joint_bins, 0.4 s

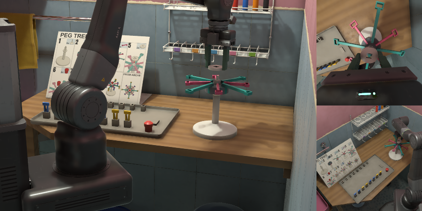R joints -18 31 71 0 77 -12, 576 103 242, 0 0 -100, 50 -86 0, 52. Torso joints 421. Base. Camera -300 -1207 609, 43 85 -31, 90 -45 1

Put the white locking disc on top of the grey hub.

130 132 130 128 121 126 97 128 128 128 128
